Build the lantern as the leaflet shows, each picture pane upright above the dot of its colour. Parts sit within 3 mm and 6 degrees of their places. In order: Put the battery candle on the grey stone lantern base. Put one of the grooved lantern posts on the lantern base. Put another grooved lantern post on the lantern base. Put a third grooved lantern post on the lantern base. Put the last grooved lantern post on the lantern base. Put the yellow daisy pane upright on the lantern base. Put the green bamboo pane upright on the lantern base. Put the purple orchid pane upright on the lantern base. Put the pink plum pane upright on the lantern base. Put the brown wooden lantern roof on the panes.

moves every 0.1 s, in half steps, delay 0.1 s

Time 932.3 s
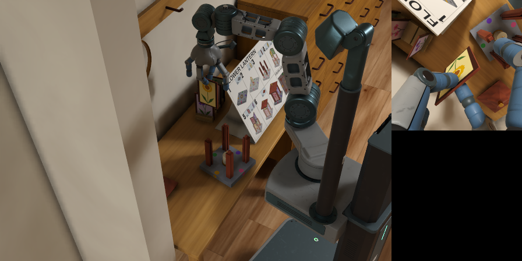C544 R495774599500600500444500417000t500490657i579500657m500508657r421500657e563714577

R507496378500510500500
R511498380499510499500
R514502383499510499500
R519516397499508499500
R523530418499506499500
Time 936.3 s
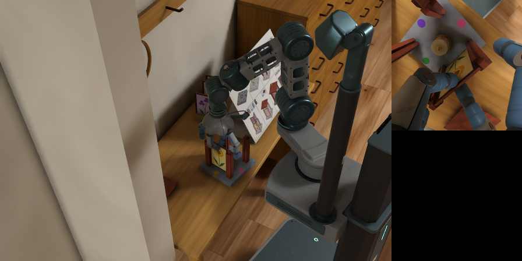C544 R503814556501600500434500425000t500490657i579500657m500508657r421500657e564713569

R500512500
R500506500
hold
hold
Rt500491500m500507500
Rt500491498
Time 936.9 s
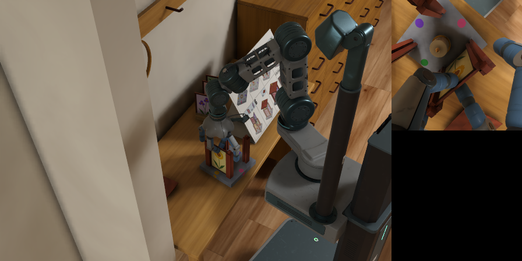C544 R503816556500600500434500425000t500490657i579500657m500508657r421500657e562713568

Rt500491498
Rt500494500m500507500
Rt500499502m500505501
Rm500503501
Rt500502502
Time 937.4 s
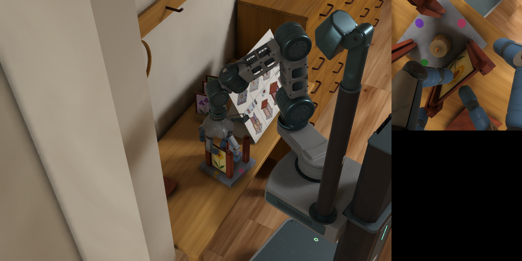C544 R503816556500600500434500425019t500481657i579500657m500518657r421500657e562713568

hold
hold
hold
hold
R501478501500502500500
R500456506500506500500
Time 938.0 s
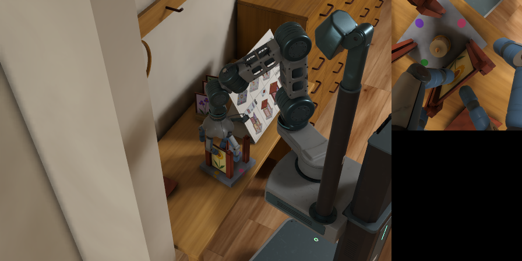C544 R503816556500600500434500425018t500482658i579500657m500518658r421500657e562713568

R496438518500522500500
R491430534500540500500
R487438552500552500500
R485452568500558500500e506502514
R481466578500560500500
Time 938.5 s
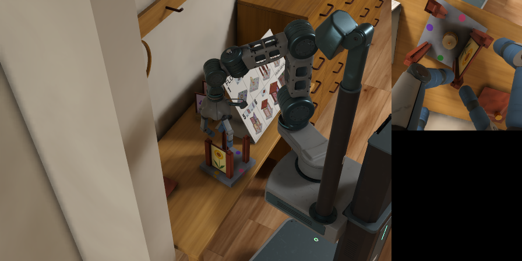C544 R500800564500600500414500450018t500482658i579500657m500518658r421500657e569713570

R481476583500558500500
R478484583500558500500
R479488585500558500500
R484488586501558499500
R484490583503560500500
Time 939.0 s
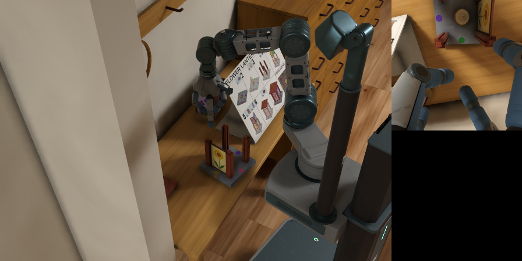C544 R495794587500600499400500503018t500482658i579500657m500518658r421500657e565714574

R485492579501560501500
R489492581501560501500
R493492582501562501500
R495494578500562500500
R499496579500562500500
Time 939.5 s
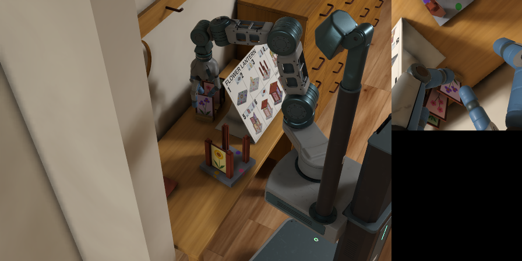C544 R492792609500600499418500557018t500482658i579500657m500518658r421500657e558716580

R503498581503562500500
R509502584503560500500
R513504585500556500500
R517508589500556500500
R522514588503554500500
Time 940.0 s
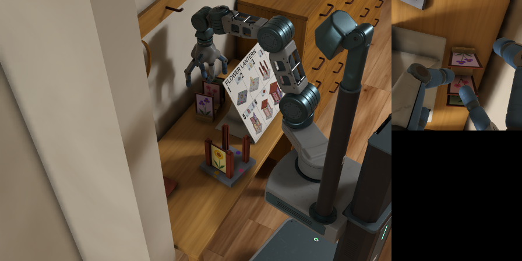C544 R494792632500600499461501592018t500482658i579500657m500518658r421500657e552719588

R523520587503554500500
R525524585501554501500
R526532584501554501500
R526540578500554500500
R521548564500550500500
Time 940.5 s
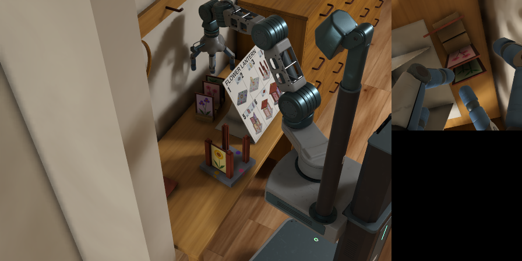C544 R501799655500600499512501599018t500482658i579500657m500518658r421500657e549725600

R515552547503544500500
R508546526503530500500
R503536509503514500500e503510511
R500520503
R503506500500500500500
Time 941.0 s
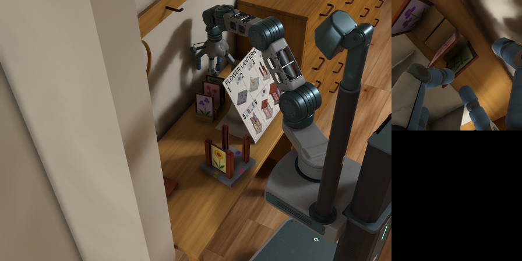C544 R504811664500600500540500592018t500482658i579500657m500518658r421500657e547731608

hold
hold
R499510501
R497524503
R497534503
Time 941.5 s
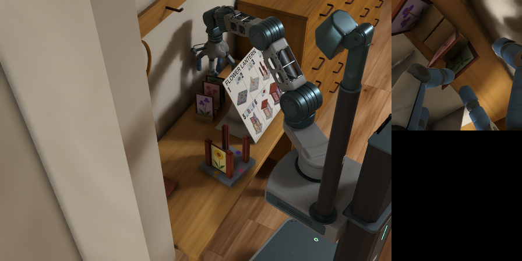C544 R504812664500600500540500592018t500482658i579500657m500518658r421500657e547731608

R500536500
R500528500
R500518500
R500510500
hold
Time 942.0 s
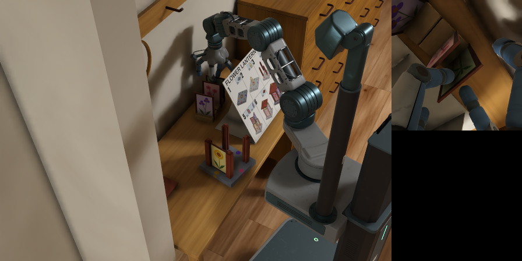C544 R504819664500600500540500592018t500482658i579500657m500518658r421500657e546733610

hold
hold
Rt500510499m500493500
hold
Rm500492499
Rm500493498
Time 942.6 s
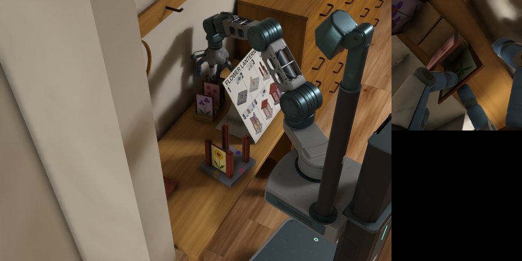C544 R504820664500600500539500592004t500490657i579500657m500513658r421500657e546733610

Rt500502499m500494498
Rt500503499m500491497
Rt500505498m500489495
Rt500506497m500487494
Rt500507496m500486492
Rt500508495
Rt500510494m500487492
hold
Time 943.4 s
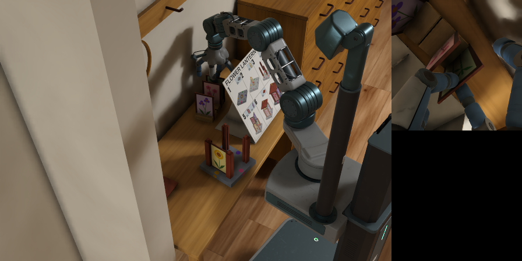C544 R504820664500600500539500592000t500491657i579500657m500509657r421500657e546733610

R500498500
R500486500
R500468500
R501444499500496500500
R504422499500492500500
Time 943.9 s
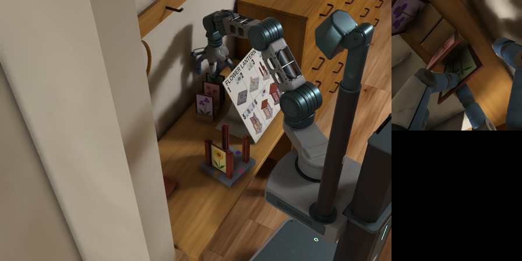C544 R504815664500600500539500592000t500491657i579500657m500509657r421500657e547732609

R509402494500488500500
R509386486500482500500
R502386467500476500500
R491398448499472499500
R480422425499466499500
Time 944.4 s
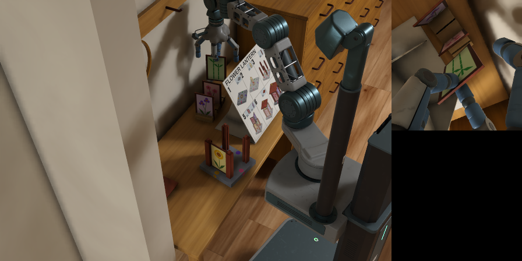C544 R505787659499600501524500597000t500491657i579500657m500509657r421500657e550726603

R474444408499460499500e516472453
R473458398499458499500e520474452
R477466397500458500500e516474445
R476476392499458499500e511474439
R474480388499458499500e508478439
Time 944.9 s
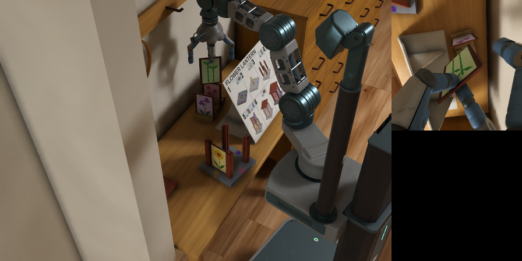C544 R498774634499600500487499599000t500491657i579500657m500509657r421500657e554719590

R479484389499458499500e510482442
R484488390500460500500e516486445
R493496387500462500500e530488456
R503504385499462499500e541492471
R514516386499460499500e548492478
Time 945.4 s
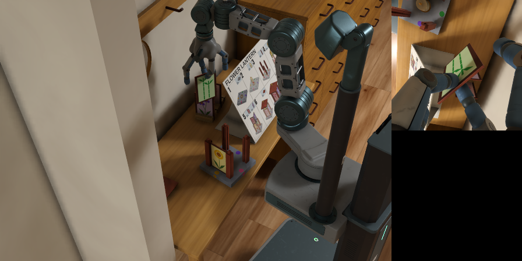C544 R494770603500600500451500587000t500491657i579500657m500509657r421500657e559714576

R520526391500462500500e548494478
R524532401500466500500
R528534417499470499500
R525532445499480499500
R519526470
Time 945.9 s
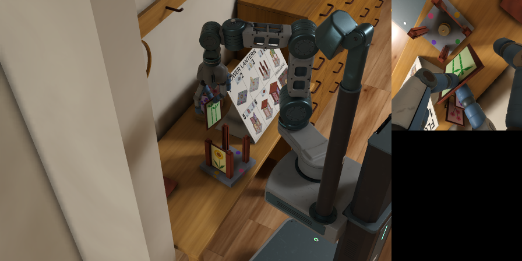C544 R500777577500600501426500567000t500491657i579500657m500509657r421500657e571713570

R510516487
hold
hold
hold
hold
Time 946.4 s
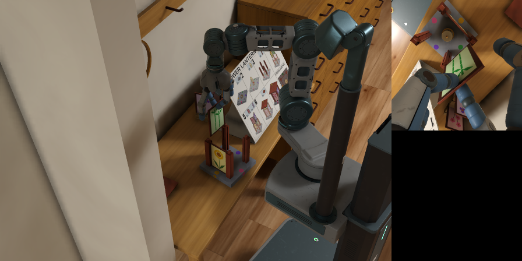C544 R502780575500600500425500566000t500491657i579500657m500509657r421500657e574713570

R496502501
R493504501500502500500
R496506501
R500508500
R501508499
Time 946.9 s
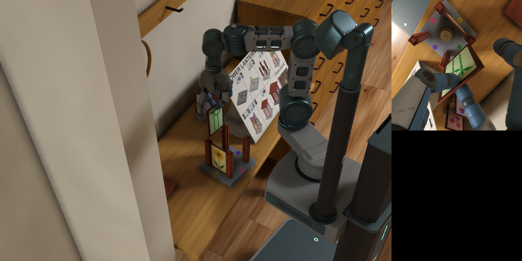C544 R501781575500600500426500567000t500491657i579500657m500509657r421500657e573713570

R500508500
R500508500
R500508500
R500508500
R500510500
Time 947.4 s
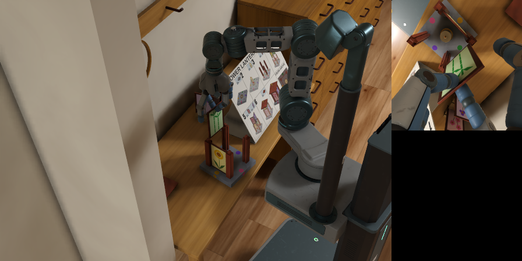C544 R501784575500600500426500567000t500491657i579500657m500509657r421500657e573713570

R500510500
R500508500
hold
hold
hold
R500508500
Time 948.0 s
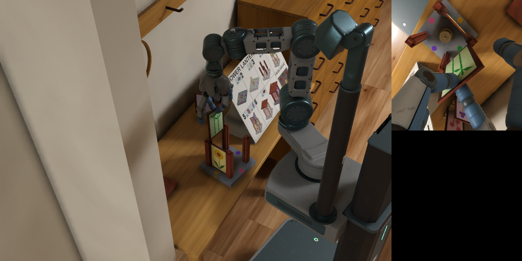C544 R501785575500600500425500567000t500491657i579500657m500509657r421500657e573713570

R501520499
R501536499
R504548499
R504556499
R504558496
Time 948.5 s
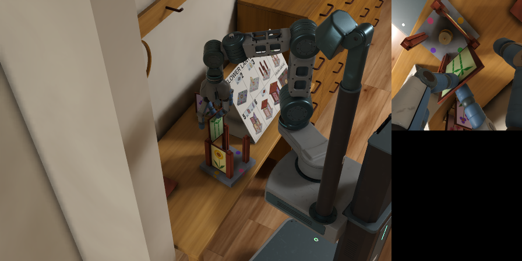C544 R501793575500600500425500567000t500491657i579500657m500509657r421500657e572713570

R503560497
R501558499
R500554500
R500548500
R500540500
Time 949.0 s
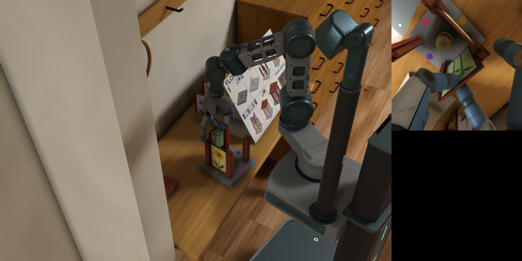C544 R502808574501600500425500567000t500491657i579500657m500509657r421500657e567713571

R500532500
R501522499
R500512500
R500506500
hold
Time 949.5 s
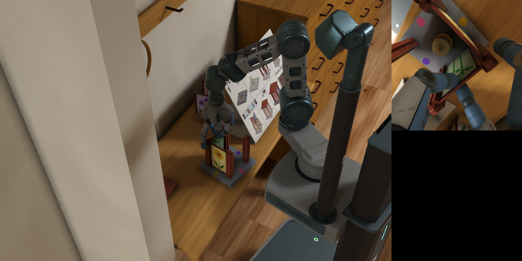C544 R502816574500600500425500567000t500491657i579500657m500509657r421500657e563713571

hold
Rt500489501m500507500
Rt500491499
Rt500491498
Rt500493500m500507500
Rt500498501m500504500
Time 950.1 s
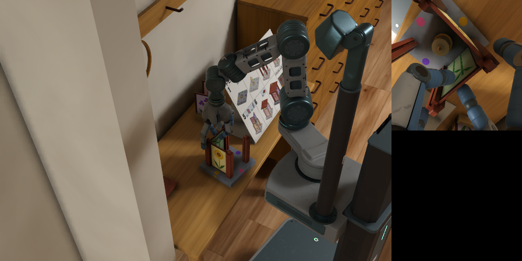C544 R502817574500600500425500567013t500483656i579500657m500514657r421500657e563713571

Rt500500502
Rt500502501
Rt500502501m500500501
hold
hold
hold
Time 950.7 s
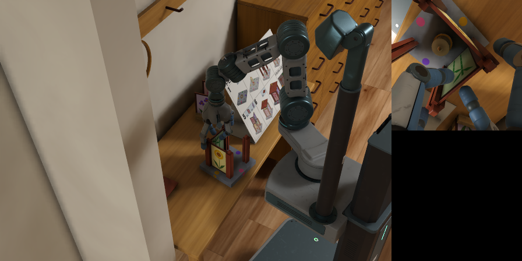C544 R502816574500600500425500567018t500482658i579500657m500518658r421500657e563713571

hold
R501482501
R500462503500502500500
R489440514500512500500
R473430529500524500500
R456442549500532500500
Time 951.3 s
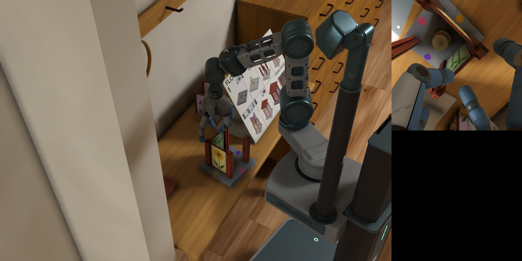C544 R500807576500600500430500571017t500482658i579500657m500518658r421500657e566713571

R441458566500536500500
R436472574500538500500
R437480579500540500500
R444488583500540500500
R452494589503540500500e443522536
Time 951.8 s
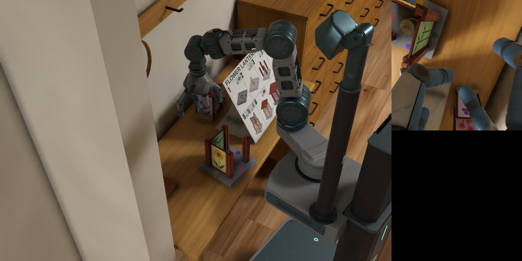C544 R485797595500600499458501591017t500482658i579500657m500518658r421500657e554715574

R471500593503540500500
R490506596501540501500
R507514593501542501500
R520520589501544501500
R532528584501546501500
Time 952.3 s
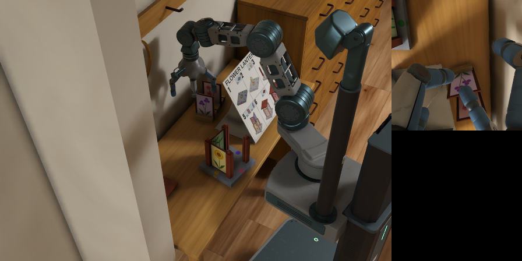C544 R481799620501600500495500600017t500482658i579500657m500518658r421500657e543720584

R539534574501546501500
R535536553500546500500
R528534531500542500500
R518530516503528500500
R510526507503514500500
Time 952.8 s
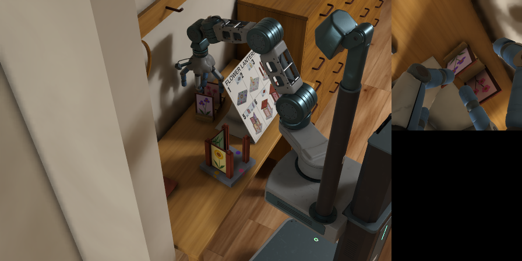C544 R490808635500600499536501593017t500482658i579500657m500518658r421500657e544723592

R503514503
hold
R500500500
hold
R499502499
R499512501
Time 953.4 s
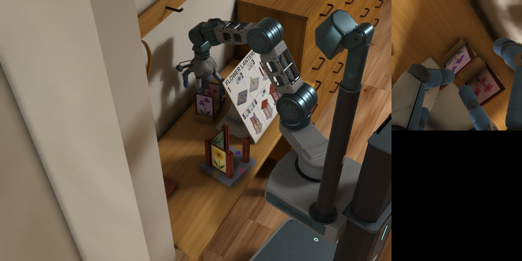C544 R490811635500600500539500592017t500482658i579500657m500518658r421500657e544723593

R500522503
R500532503
R499536501
R499530501
R500518500
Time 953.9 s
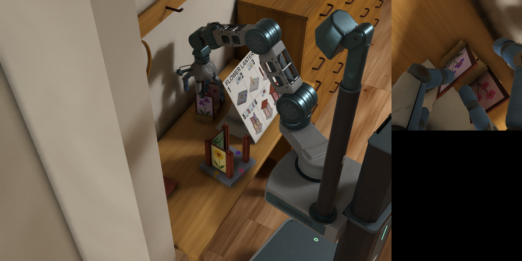C544 R490818636500600500539500592017t500482658i579500657m500518658r421500657e542725595

R500508500
hold
R500500500
hold
Rt500510499m500493500
hold
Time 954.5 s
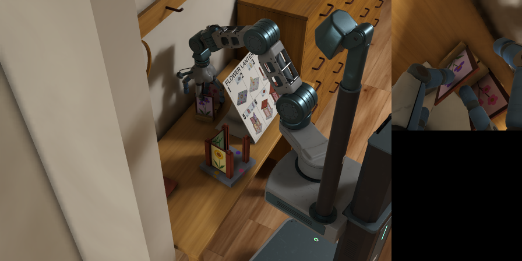C544 R490820636500600500539500592017t500482658i579500657m500518658r421500657e542725595

Rm500492499
Rm500493498
Rt500502499m500494498
Rt500503498m500491496
Rt500505497m500489494
Rt500506497m500487492
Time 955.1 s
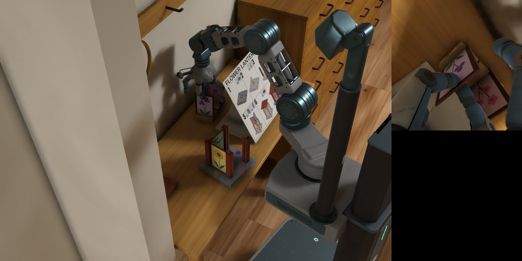C544 R490820636500600500539500592000t500491657i579500657m500510658r421500657e542725595

Rt500507497m500486492
Rt500508496m500485491
Rt500509496
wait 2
R500488500
R500474500500502500500
R500452500
R499434501500504500500
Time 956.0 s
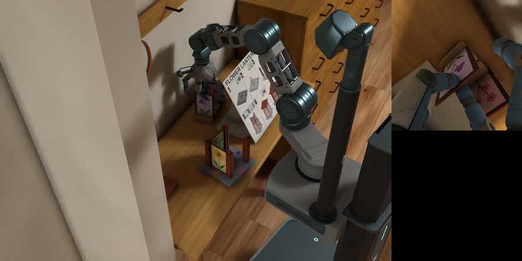C544 R490817636500600500539500592000t500491657i579500657m500509657r421500657e542724594

R496412504500508500500
R494396506500514500500
R500388500499516499500
R507386493499518499500e510492490
R519392473500518500500
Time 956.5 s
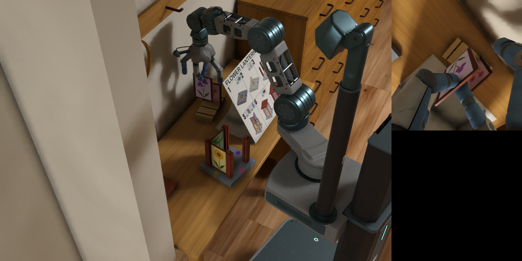C544 R489793636500600500548500588000t500491657i579500657m500509657r421500657e545721590

R529404449500518500500
R523424421499516499500
R518444401499516499500
R527470393499512499500
R539490389499506499500
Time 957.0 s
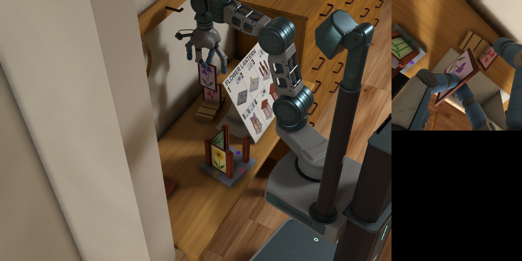C544 R495769621499600500561500579000t500491657i579500657m500509657r421500657e553715579

R551504389499504499500
R555510390
R559518395499502499500e587508460
R559526400499504499500e585516470
R556532414e575520477
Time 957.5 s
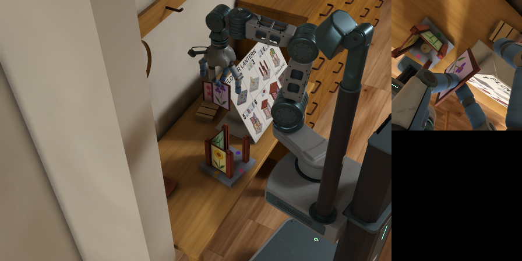C544 R508771591499600501564500577000t500491657i579500657m500509657r421500657e575713564

R547536428499502499500e561522485
R533534451
R521526473
R510516487
hold
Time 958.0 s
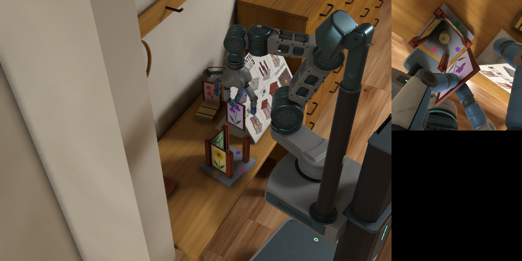C544 R519779575499600501566500575000t500491657i579500657m500509657r421500657e590719561

hold
hold
R499500499
R497500497
R494502497
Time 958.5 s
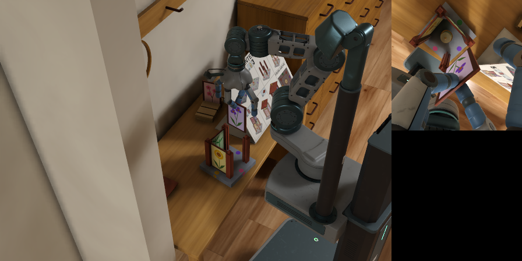C544 R519780575500600500566500575000t500491657i579500657m500509657r421500657e590719561

R494502497
hold
hold
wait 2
R501502499
R501506499
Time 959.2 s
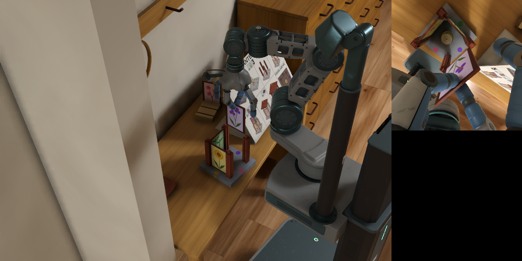C544 R518780574500600500566500575000t500491657i579500657m500509657r421500657e589718561

R500508500
R500510500
R500510500
R500510500
R500512500
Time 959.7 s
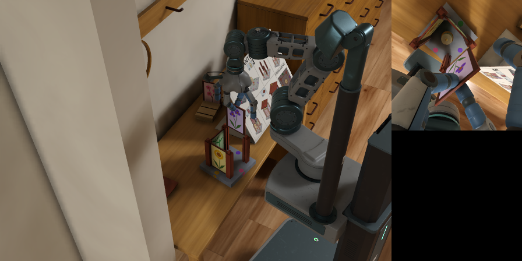C544 R518782574500600500566500575000t500491657i579500657m500509657r421500657e589718561

R500512500
R500510500
R500506500
R500504500
hold
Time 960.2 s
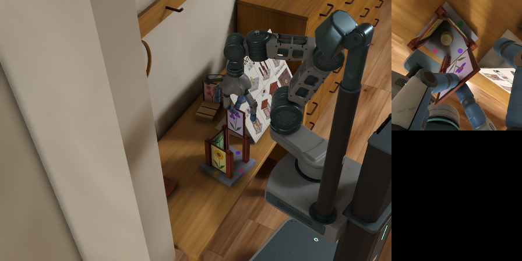C544 R518785574500600500566500575000t500491657i579500657m500509657r421500657e589718561

hold
hold
R500508500
R501520501
R501534501
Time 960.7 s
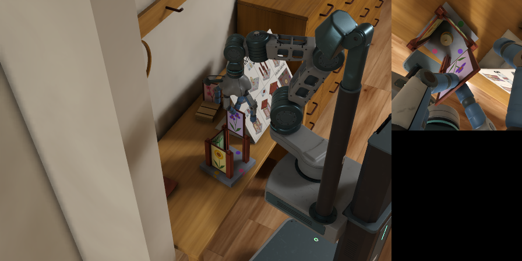C544 R518787574500600500566500575000t500491657i579500657m500509657r421500657e589718561

R501548501
R501556504
R501558504
R501558501
R500558500e483490514
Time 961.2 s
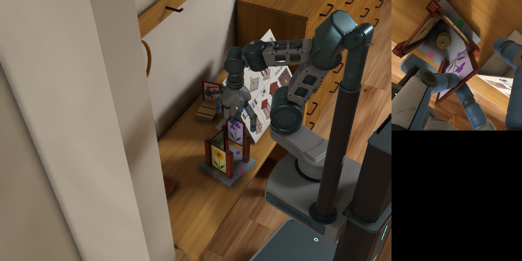C544 R519800575500600500566500575000t500491657i579500657m500509657r421500657e587718561

R500554500e481488524
R501548501e481488524
R501540501e483490520
R500530500e484492515
R500520500e489496511
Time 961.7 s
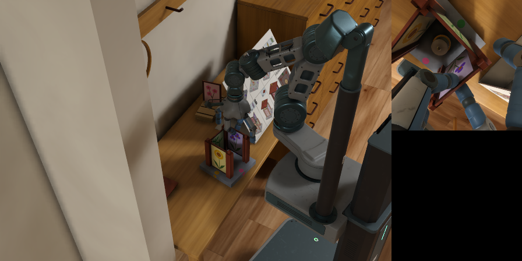C544 R519814575500600500566500575000t500491657i579500657m500509657r421500657e582715565

R500512500e494498508
R500506500
hold
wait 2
Rt500491499m500507500
hold
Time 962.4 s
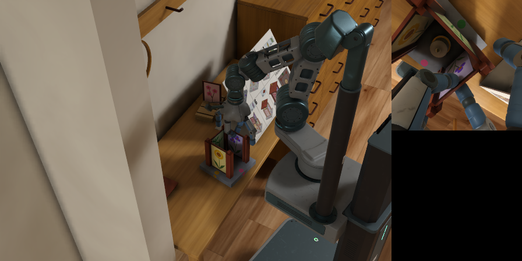C544 R519816575500600500566500575000t500491657i579500657m500509657r421500657e580714567

Rt500491499
Rt500493500m500507500
Rt500498501m500504501
Rt500500501
Rt500502501m500500501
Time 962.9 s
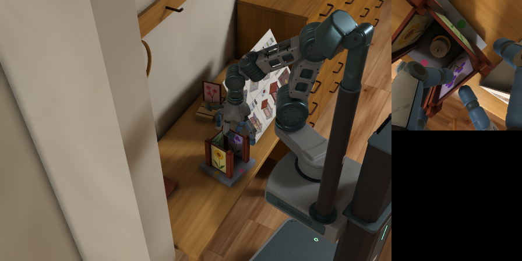C544 R519816575500600500566500575019t500480656i579500657m500518657r421500657e580714567

hold
hold
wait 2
R500478500
R500454503e525502512
R497424517500496500500e530500516
